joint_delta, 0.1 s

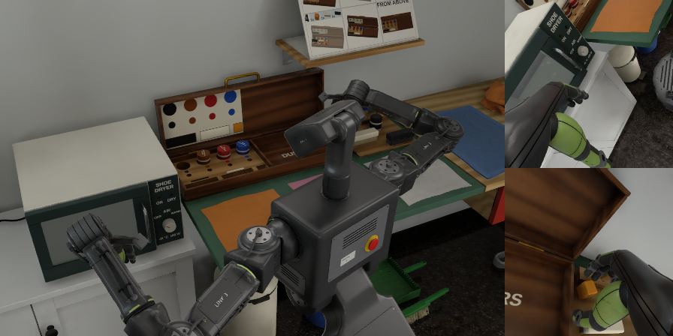R joints 99 88 -80 116 -123 83 -120, 444 -478 105, 14 -10 -99, 81 -55 17, 57, tips 15 11 124, 24 82 125, 6 83 125, -10 40 66, -21 39 60. L joints 89 115 -62 110 124 -93 -42, 235 472 123, -6 6 -100, -70 71 9, 96, tips 15 12 123, 21 -106 124, 4 -106 125, -13 -107 122, -28 -104 102. Torso joints 278. Base. Camera -673 814 1056, 64 -52 -57, -63 -78 0

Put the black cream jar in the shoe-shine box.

R489520507456485502489499t500500500i500500500m500500500r500500500l500500500
